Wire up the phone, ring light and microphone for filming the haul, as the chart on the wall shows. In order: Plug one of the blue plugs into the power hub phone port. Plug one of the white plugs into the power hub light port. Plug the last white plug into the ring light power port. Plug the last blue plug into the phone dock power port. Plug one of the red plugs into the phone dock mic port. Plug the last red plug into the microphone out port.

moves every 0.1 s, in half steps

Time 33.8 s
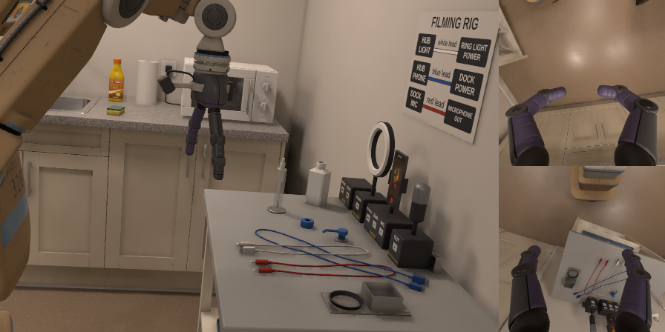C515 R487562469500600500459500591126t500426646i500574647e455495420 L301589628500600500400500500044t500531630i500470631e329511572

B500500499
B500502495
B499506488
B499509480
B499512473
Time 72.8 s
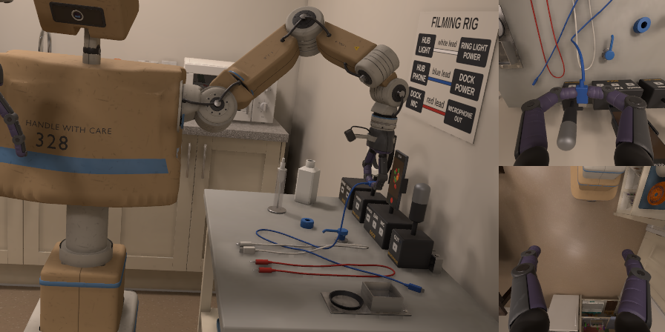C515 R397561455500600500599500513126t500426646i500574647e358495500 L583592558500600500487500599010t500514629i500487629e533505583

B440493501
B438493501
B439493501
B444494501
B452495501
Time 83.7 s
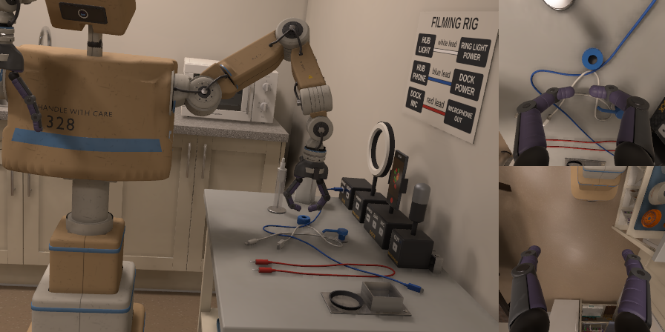C515 R387561497500600500599500513126t500426646i500574647e349495541 L549623587497600500598503520020t500519630i500482631e531512620

L452500406499558499500
L455500406499558499500
L455500409497556497500
L459500419497550497500
L466500435499540499500
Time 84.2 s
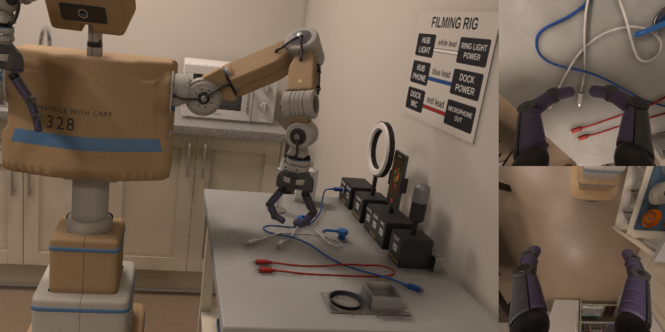C515 R387562497500600500599500514126t500426646i500574647e349495541 L537624562499600501595501468020t500519630i500482631e537518604

L475498455499524499500
L483496472497510500500
L492496486497504500500
hold
hold
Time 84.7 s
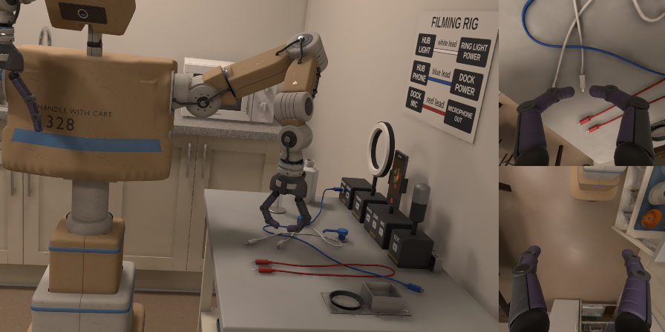C515 R387561497500600500599500514126t500426646i500574647e349495541 L534624554500600500590500457020t500519630i500482631e538519597

hold
hold
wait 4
L500506503503500506500t500498499i500503499
L501516504507500513500t500496498i500506497
L501524504510500518500t500499499i500502499
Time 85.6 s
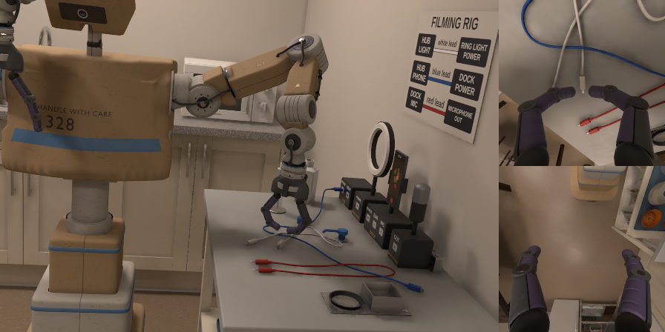C515 R387561497500600500599500514126t500426646i500574647e349495541 L534626555495600503590505457016t500517630i500484630e539521596

L500528503510498521500t500500501i500499501
L500526503507498518500t500501501
L499522504506500511500
L497514503
L499508501
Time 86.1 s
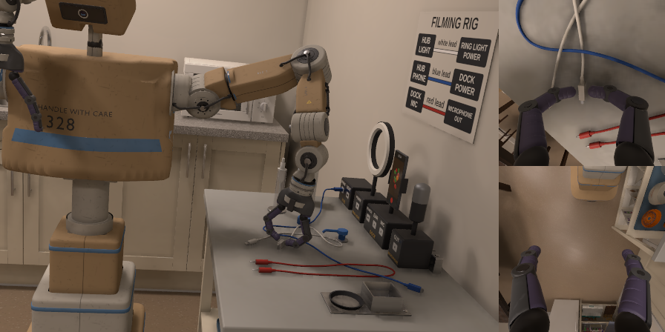C515 R387561497500600500599500514126t500426646i500574647e349495541 L534634555482598509588520458016t500517630i500484631e541527591

L504498499496500493500
L508490497493500487500
L513486496492500483500
L513488496492500483500
L510492496492500483500
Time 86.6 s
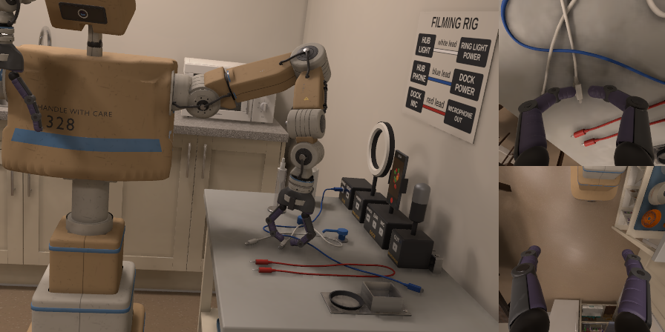C515 R387561497500600500599500514126t500426646i500574647e349495541 L537632553493600504590508457016t500517630i500484631e541526593

L510494496493500484500
L510498496496500490500
L508502497
L506504500
L503502500
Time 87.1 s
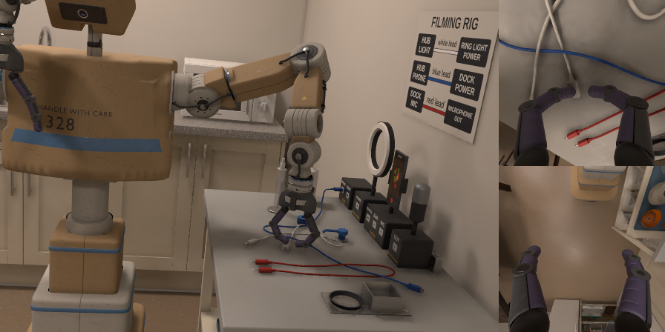C515 R387561497500600500599500514126t500426646i500574647e349495541 L540633552500600500590500457016t500517630i500484631e541526593

hold
hold
hold
L500498508497482494500t500495500i500505500
L499498513496466490500
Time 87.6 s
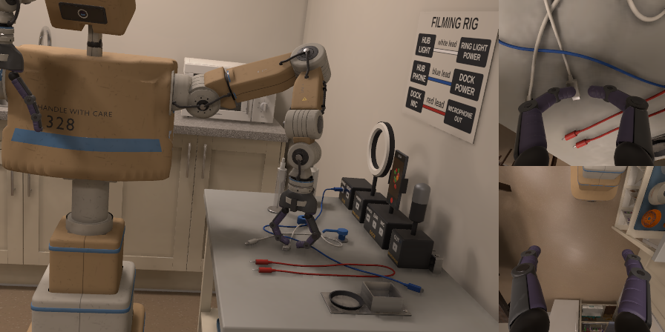C515 R387561497500600500599500514126t500426646i500574647e349495541 L541634552501600500591500458016t500517630i500484631e541526594

L496498510496474487500t500495500i500505500
L493496507496490487500t500497500i500505500
L491496506496498487500t500497500i500504500
L491496506496500487500t500497500i500504500
L493496504t500496500i500504501
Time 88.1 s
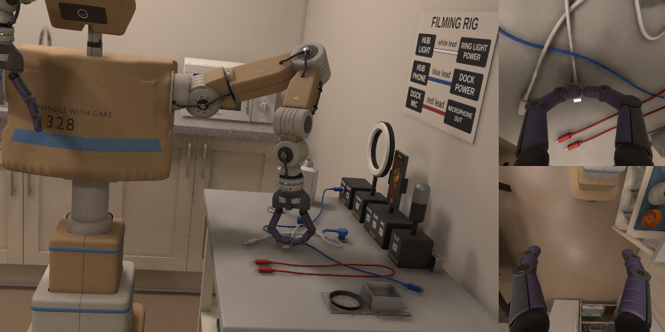C515 R387561497500600500599500514126t500426646i500574647e349495541 L540634554513599496595486473000t500509630i500492630e541526594

L494498503500500500500t500496500i500504501
L492498503503500511500t500499499i500502499
L489498503506500520500t500497498i500505498
L492498503504500516500t500498498i500503498
hold
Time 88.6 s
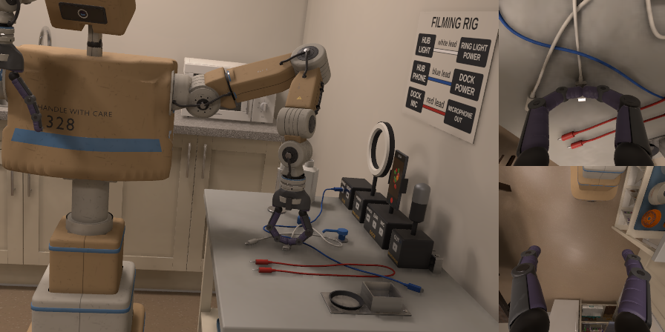C515 R387561497500600500599500514126t500426646i500574647e349495541 L538634554504600499596496473000t500508630i500495630e541527595

hold
Lt500492495i500512493
Lt500489493i500516489
L496498504t500494495i500509493
L493498504t500504499i500497498
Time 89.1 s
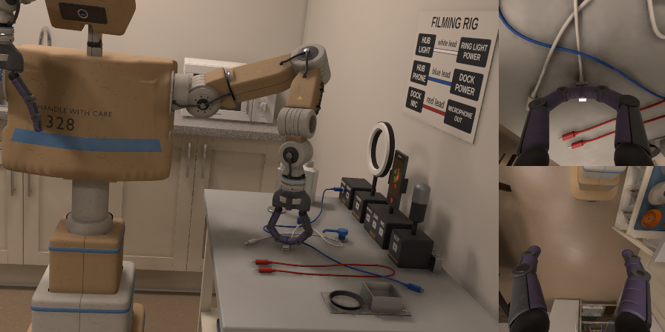C515 R387561497500600500599500514126t500426646i500574647e349495541 L538634554504600499596496473000t500507629i500496630e541527595

L486496506t500511502i500488501
L482496507i500488501e497494494
Lt500507501i500490502
Lt500504500
hold
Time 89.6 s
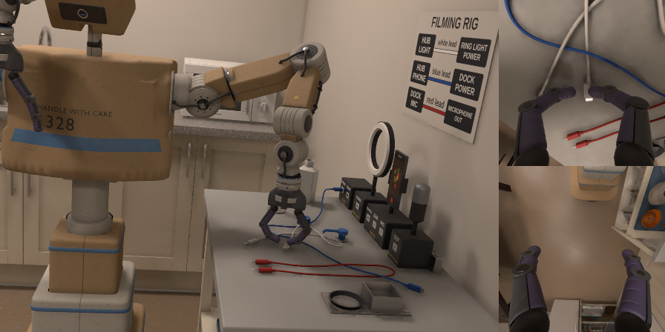C515 R387561497500600500599500514126t500426646i500574647e349495541 L535634555504600499596496473017t500517630i500484630e541526595

Lt500501500
L497498503500500497500
L501498501497500486500
L506500500493498473500t500499500
L508500500492498472500
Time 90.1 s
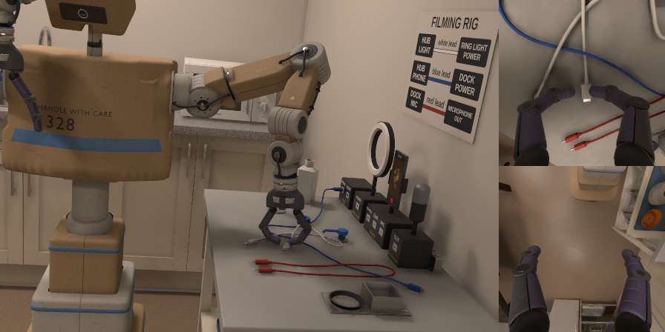C515 R387561497500600500599500514126t500426646i500574647e349495541 L536634555514599497595486474019t500518630i500483631e540525592

L510500499493500479500
L508500500499500496500
L504500501503500511500
L501500501504500521500
L499502501506500523500
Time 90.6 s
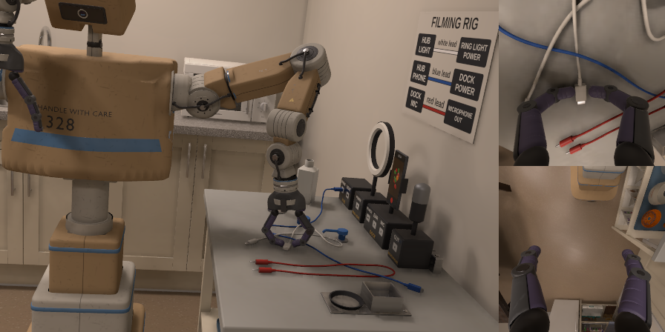C515 R387561497500600500599500514126t500426646i500574647e349495541 L539635554514599496596485474018t500517630i500483631e541527593

L496502501506500523500
L496500501506500520500
L496498501503500511500
L497498503501500504500
hold
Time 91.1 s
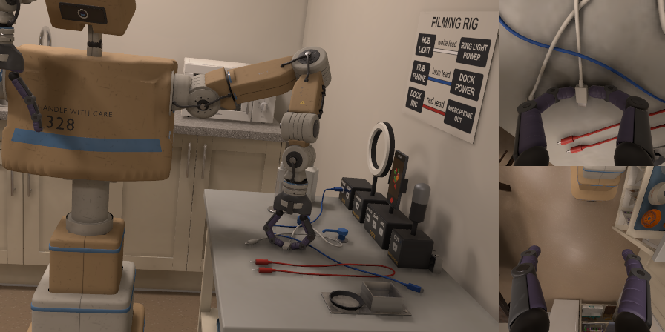C515 R387561497500600500599500514126t500426646i500574647e349495541 L538636554500600500597500474018t500517630i500483631e542528595

hold
Lt500496500i500505500
hold
Lt500496500i500505500
Lt500498498i500505497
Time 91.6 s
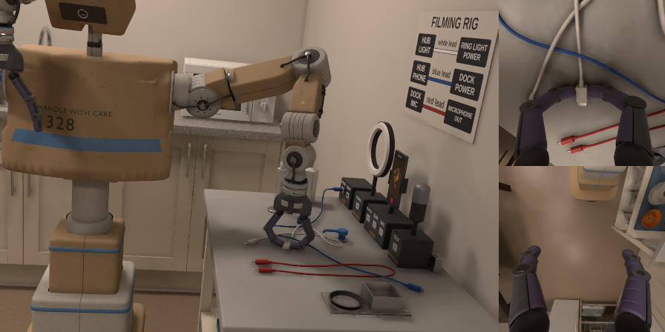C515 R387561497500600500599500514126t500426646i500574647e349495541 L538636554500600500597500474014t500515630i500485631e542528595

Lt500492494i500515491
Lt500486489i500523483
L499490501t500485489i500524483
L497478503t500484490i500524484
L493464496500496500500t500485491
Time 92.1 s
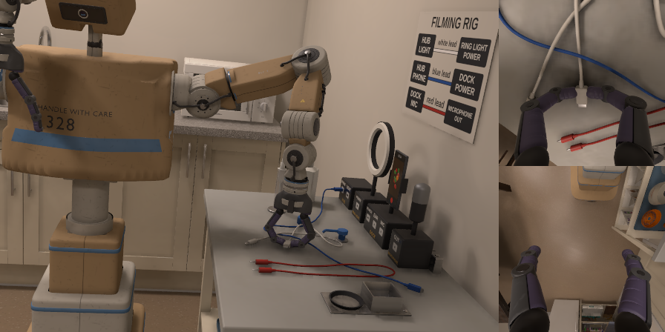C515 R387561497500600500599500514126t500426646i500574647e349495541 L538634554500600500597500474010t500514628i500486629e541527595

L487450482500490500500
L479438465500484500500
L469434449500478500500
L466436440500476500500
L465436439500476500500
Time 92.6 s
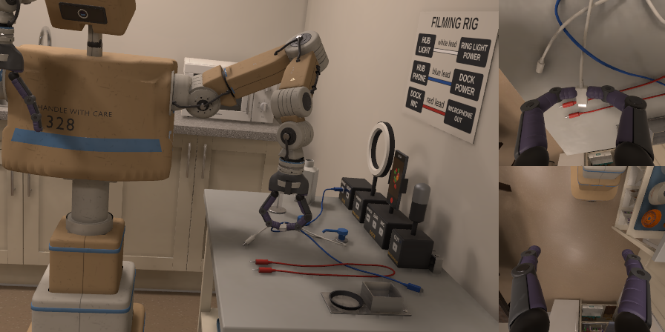C515 R387561497500600500599500514126t500426646i500574647e349495541 L532619543501600500599499490010t500513628i500486629e536518589

L462436436501476501500
L462438436500478503500
L463438435499478501500
L463440435499478501500e466484452
L463440435500476500500e475498449
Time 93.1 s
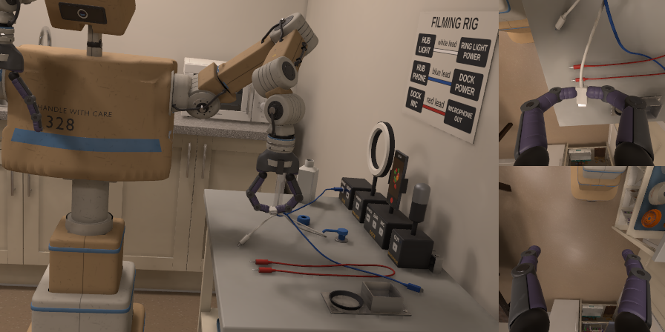C515 R387561497500600500599500514126t500426646i500574647e349495541 L524605527500600500600500509010t500513628i500486629e526509576

L463438435500476500500e475504446
L465444442499478501500e466496449
L469452449499482501500e459490456
L478462463499488499500e465492465
L485474476e476498473
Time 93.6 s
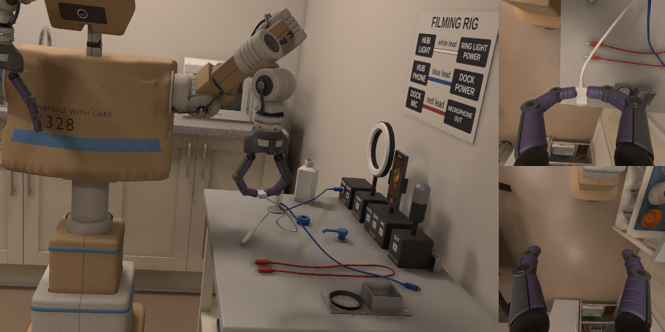C515 R387562497500600500599500514126t500426646i500574647e349495541 L515590510500600500596500529010t500514628i500486629e518508565

L492484489500498500500e487502482
hold
hold
hold
hold
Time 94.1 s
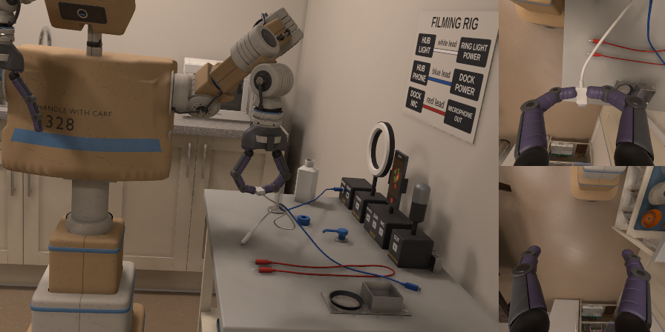C515 R387561497500600500599500514126t500426646i500574647e349495541 L514588508500600500595500530010t500514628i500486629e516508563

hold
hold
hold
hold
hold
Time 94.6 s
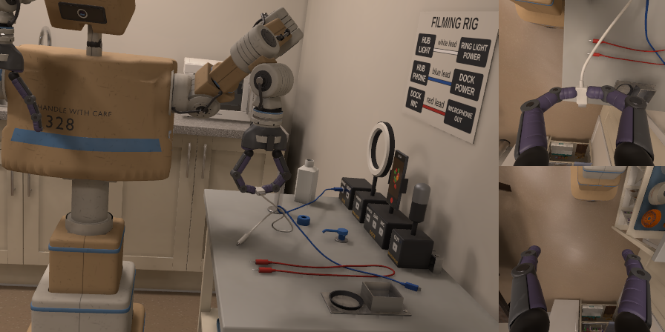C515 R387561497500600500599500514126t500426646i500574647e349495541 L514588508500600500595500530010t500514628i500486629e516508563

hold
hold
L494498503
L483502503
L467508507
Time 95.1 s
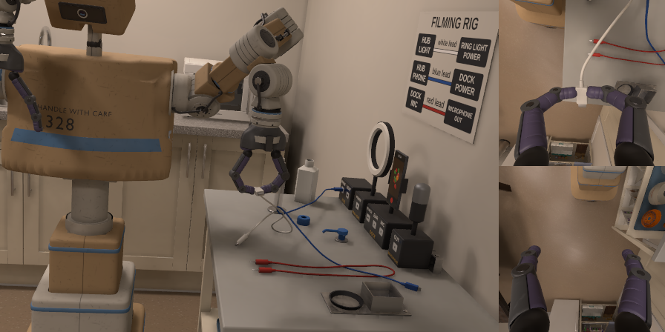C515 R387561497500600500599500514126t500426646i500574647e349495541 L513589508500600500595500530010t500514628i500486629e516508563

L446516511
L429520517
L419520527
L419520541
L449512556
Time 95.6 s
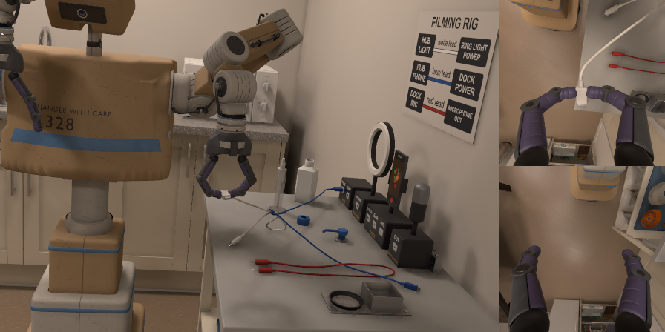C515 R387561497500600500599500514126t500426646i500574647e349495541 L495595514501600500595499530010t500514628i500486629e516508563

L488506565
L539498557500496503500
L576490546501490501500
L590488540500484500500
L590488540501478499500e525500559
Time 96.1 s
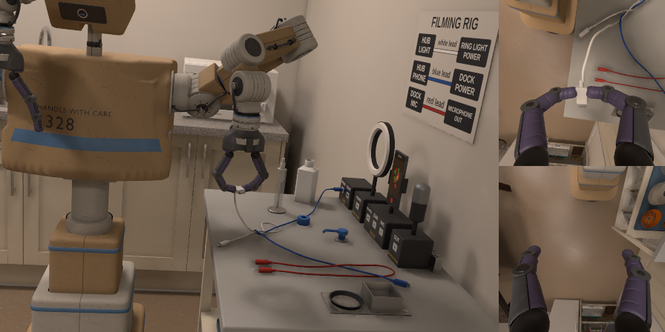C515 R387561497500600500599500514126t500426646i500574647e349495541 L506595528499600499593501537010t500513628i500486629e528511577

L588488546501478499500e510486561
L583486553501478499500e508486562
L579486563501476499500e505488565
L575486570500474497500e500488568
L569486578500476497500e494486571
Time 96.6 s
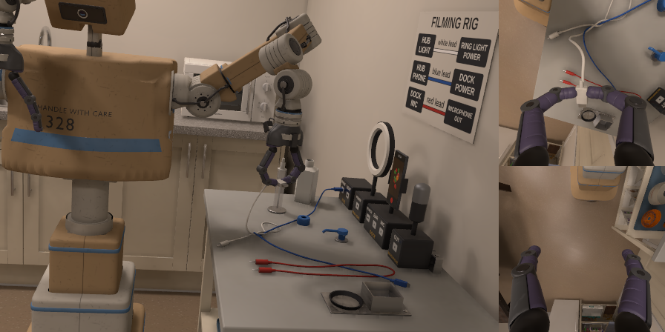C515 R387561497500600500599500514126t500426646i500574647e349495541 L529592542499600499583501556010t500513628i500486629e531509596

L562488585501476499500e493490572
L553488588503476497500e487490569
L549488589503476497500e480490565
L544488581501478499500e483494557
L538490569501482499500e487498547
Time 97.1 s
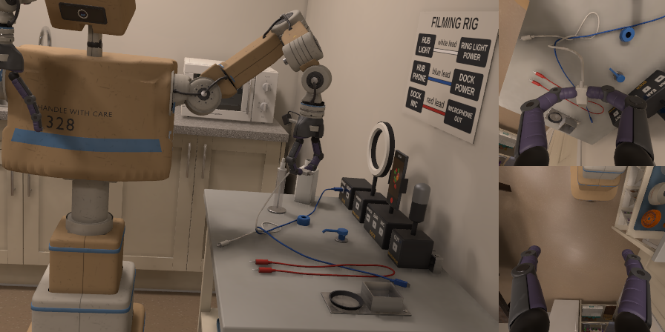C515 R387562497500600500599500514126t500426646i500574647e349495541 L542590562499600500570501571010t500513628i500486629e528507616

L525492551503488497500
L515494533
L507494518501498499500
hold
hold
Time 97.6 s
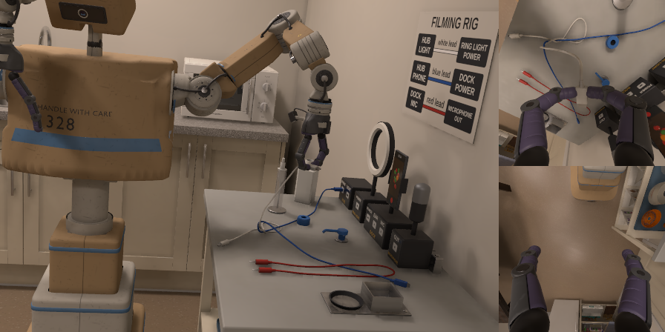C515 R387562497500600500599500514126t500426646i500574647e349495541 L548590572499600500565500576010t500513628i500486629e526507621

hold
L501502516
L508508534500498500500
L514512557500488500500
L520516574500478497500
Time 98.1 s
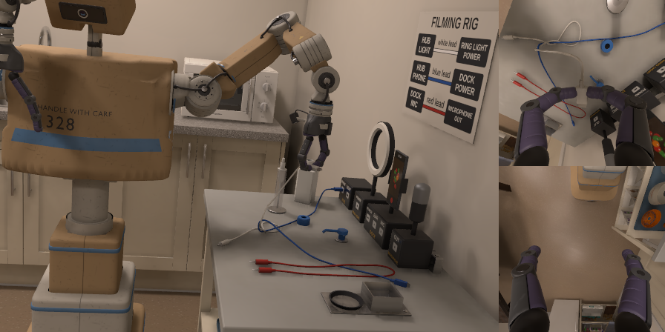C515 R387561497500600500599500514126t500426646i500574647e349495541 L550592578499600500562500579010t500513628i500486629e525509626

L525522588501472499500
L529524595501468499500
L532524598501466499500
L538524598503466497500
L541522595504466499500
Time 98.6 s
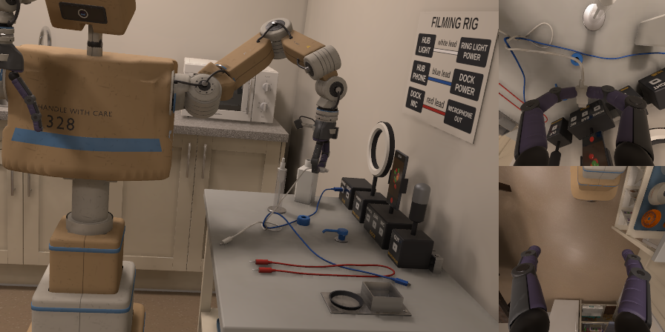C515 R387561497500600500599500514126t500426646i500574647e349495541 L559599603500600500536500593010t500513628i500486629e521513640

L545522594503466500500
L546526592501466499500
L546532592503466497500
L542542588503466497500
L536552582503468497500
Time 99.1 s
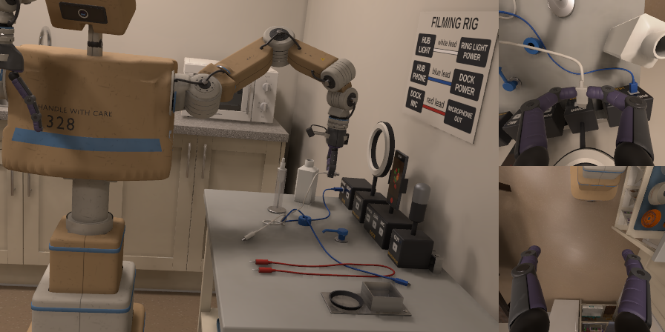C515 R387561497500600500599500514126t500426646i500574647e349495541 L570607626499600501508499600010t500513628i500486629e522519643

L529564572503470497500
L522570559501474499500
L521564547
L521548533503496497500
L517526517
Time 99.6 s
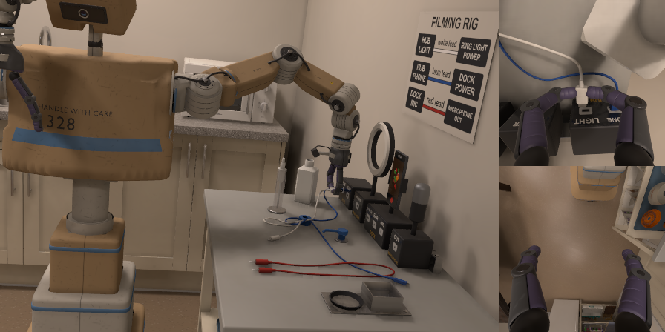C515 R387561497500600500599500514126t500426646i500574647e349495541 L578626643499600502487498599010t500513628i500486629e528531644

L513510507
hold
L501498501
L499498501
hold
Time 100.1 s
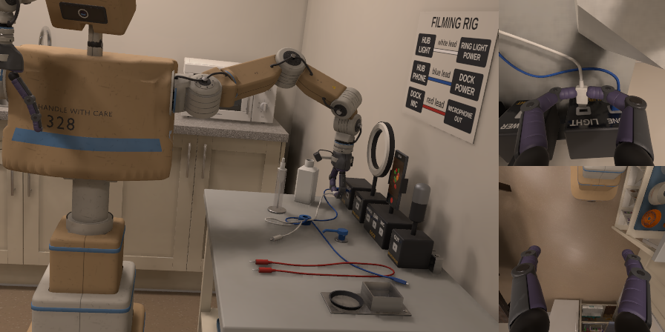C515 R387562497500600500599500514126t500426646i500574647e349495541 L580627644500600503487497599010t500513628i500486629e530533643

hold
hold
hold
L500498503492500503500
L501498504484500504500
L503498503483500506500
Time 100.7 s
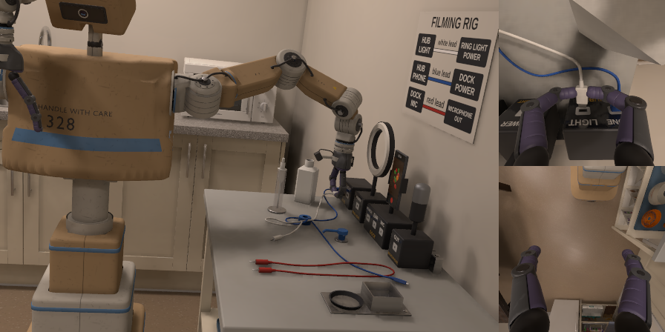C515 R387562497500600500599500514126t500426646i500574647e349495541 L581628644498600497487502599010t500513628i500486629e530534643

L503498503484500504500
L506498503490500501500
L507496501
L504496501
L503498503
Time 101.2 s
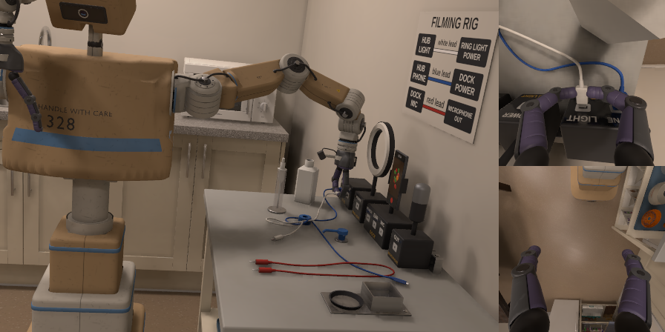C515 R387562497500600500599500514126t500426646i500574647e349495541 L583628644496599490487509599010t500513628i500486629e532537641

L506498503t500485492i500525483
L506496503
L506496503
L508498503
L511498503
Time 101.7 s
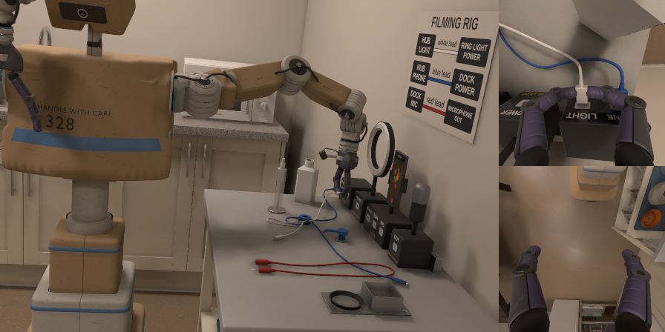C515 R387562497500600500599500514126t500426646i500574647e349495541 L584628644496599490487509599010t500513629i500486629e534538639

L511498503
L514498503
L516498504
Lt500485490
hold
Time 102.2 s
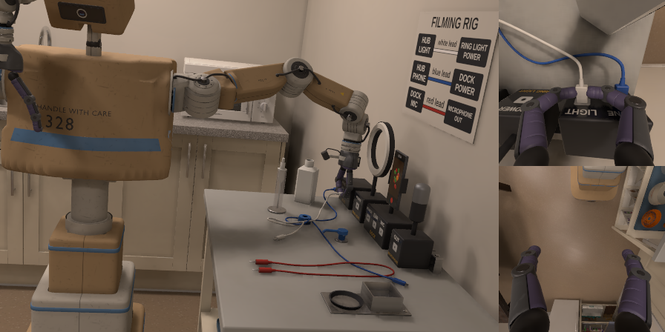C515 R387562497500600500599500514126t500426646i500574647e350495541 L586628644496599490487509599010t500513629i500486630e536539637

hold
hold
L504498501
L500498500
L496498501
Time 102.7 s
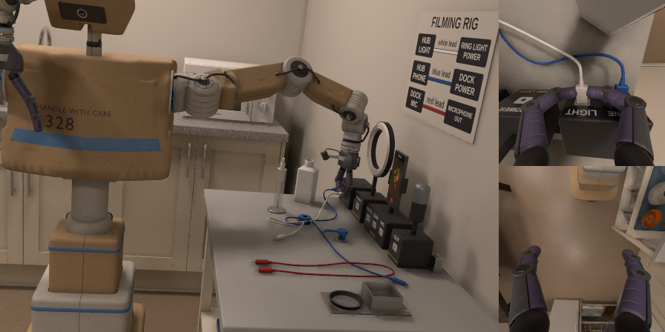C515 R387562497500600500599500514126t500426646i500574647e350495541 L585628644496599490487509599010t500513629i500486629e535539638

L493496501
L494496500
L494496500
hold
hold
Lt500488493i500520488
